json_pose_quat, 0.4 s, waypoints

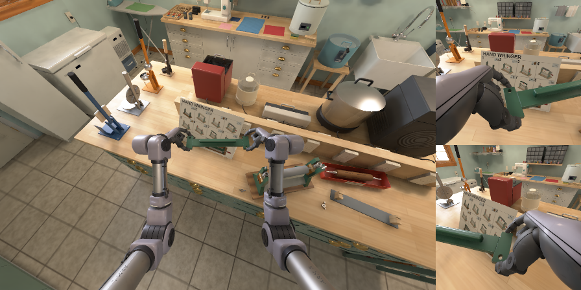R 597 -147 287, 0 56 -83, 100 -8 -5, 45, tips 15 6 124, 24 87 126, 5 45 62, -12 43 56, -28 41 51. L 597 148 287, 0 -56 -83, -100 -8 5, 44, tips 14 -7 124, 24 -87 126, 5 -45 62, -12 -42 56, -28 -40 51. Base. Head 0 60. Camera 227 0 902, 50 0 -87, 0 -100 0
{"right": {"position": [0.597, -0.147, 0.287], "rotation": [0.216, -0.705, -0.645, -0.200], "gripper": 0.045, "thumb": [0.015, 0.006, 0.124], "index": [0.024, 0.087, 0.126], "middle": [0.005, 0.045, 0.062], "ring": [-0.012, 0.043, 0.056], "little": [-0.028, 0.041, 0.051]}, "left": {"position": [0.597, 0.148, 0.287], "rotation": [0.216, 0.707, -0.644, 0.198], "gripper": 0.044, "thumb": [0.014, -0.007, 0.124], "index": [0.024, -0.087, 0.126], "middle": [0.005, -0.045, 0.062], "ring": [-0.012, -0.042, 0.056], "little": [-0.028, -0.040, 0.051]}, "base": [0.000, 0.000, 0.000], "head": [0.000, 1.048]}

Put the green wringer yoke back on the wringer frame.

{"right": {"position": [0.597, -0.149, 0.288], "rotation": [0.213, -0.708, -0.643, -0.199], "gripper": 0.029, "thumb": [0.016, 0.029, 0.122], "index": [0.022, 0.064, 0.123], "ring": [-0.012, 0.042, 0.056], "little": [-0.027, 0.040, 0.051]}, "left": {"position": [0.598, 0.147, 0.288], "rotation": [0.217, 0.703, -0.647, 0.198], "gripper": 0.028, "thumb": [0.018, -0.030, 0.122], "index": [0.022, -0.064, 0.124], "middle": [0.005, -0.044, 0.063], "ring": [-0.011, -0.042, 0.056]}, "base": [-0.033, -0.117, 0.044]}
